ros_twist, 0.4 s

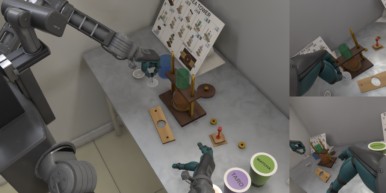R 391 -351 1003, 7 82 -57, 100 -9 0, 96, tips 15 -12 123, 21 106 124, 4 106 125, -13 107 122. L 553 -3 1029, -1 0 -100, -97 25 1, 2, tips 15 -35 124, 16 -59 125, 7 -45 64, -10 -42 56. Base. Camera -23 -696 2010, 38 50 -78, 73 -68 -8

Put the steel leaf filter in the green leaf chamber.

right_twist: {linear: {x: 0.000, y: 0.000, z: 0.000}, angular: {x: 0.00, y: 0.00, z: 0.00}}
right_gripper: {position: 0.096}
right_thumb: {thumb_x: 0.000, thumb_y: 0.000, thumb_z: 0.000}
right_index: {index_x: 0.000, index_y: 0.000, index_z: 0.000}
right_middle: {middle_x: 0.000, middle_y: 0.000, middle_z: 0.000}
right_ring: {ring_x: 0.000, ring_y: 0.000, ring_z: 0.000}
left_twist: {linear: {x: 0.088, y: -0.120, z: 0.153}, angular: {x: 0.00, y: 0.00, z: 0.00}}
left_gripper: {position: 0.000}
left_thumb: {thumb_x: 0.000, thumb_y: 0.000, thumb_z: 0.000}
left_index: {index_x: 0.000, index_y: 0.000, index_z: 0.000}
left_middle: {middle_x: 0.000, middle_y: 0.000, middle_z: 0.000}
left_ring: {ring_x: 0.000, ring_y: 0.000, ring_z: 0.000}
cmd_vel: {linear: {x: 0.000, y: 0.000}, angular: {z: 0.000}}
